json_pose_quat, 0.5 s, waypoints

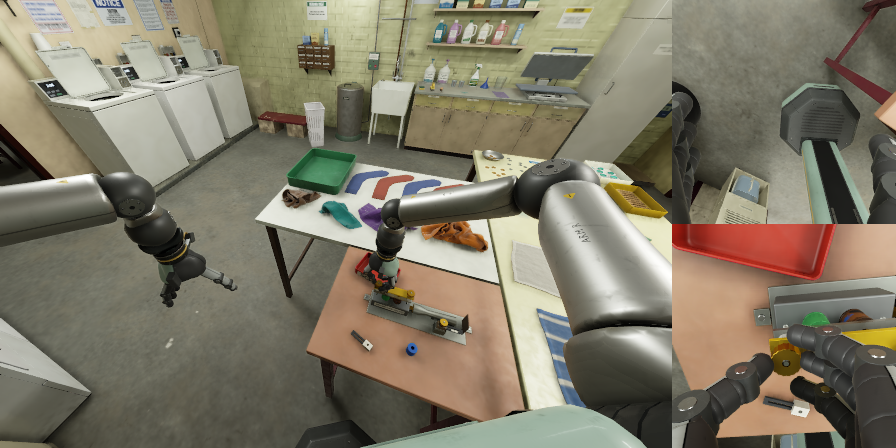R 534 -228 987, 0 1 -100, -49 -87 0, 18, tips 0 -17 144, 23 11 145, 0 19 147, -23 11 145. L 499 285 1132, 0 0 -100, 0 -100 0, 126, tips 0 76 145, 23 -74 147, 0 -74 147, -23 -74 147. Base. Camera 139 -12 1662, 72 -12 -69, -16 -99 0
{"right": {"position": [0.534, -0.228, 0.987], "rotation": [0.003, -0.967, 0.253, 0.002], "gripper": 0.018, "thumb": [0.000, -0.017, 0.144], "index": [0.023, 0.011, 0.145], "middle": [0.000, 0.019, 0.147], "ring": [-0.023, 0.011, 0.145]}, "left": {"position": [0.499, 0.285, 1.132], "rotation": [0.001, 1.000, 0.000, -0.001], "gripper": 0.126, "thumb": [0.000, 0.076, 0.145], "index": [0.023, -0.074, 0.147], "middle": [0.000, -0.074, 0.147], "ring": [-0.023, -0.074, 0.147]}, "base": [0.000, 0.000, 0.000]}

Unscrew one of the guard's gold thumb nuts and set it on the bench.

{"right": {"position": [0.534, -0.229, 0.986], "rotation": [0.003, -0.966, -0.257, -0.002], "gripper": 0.004, "thumb": [0.000, -0.009, 0.141], "middle": [0.000, 0.010, 0.144]}, "left": {"position": [0.499, 0.284, 1.132], "rotation": [-0.002, 1.000, 0.000, 0.000]}}
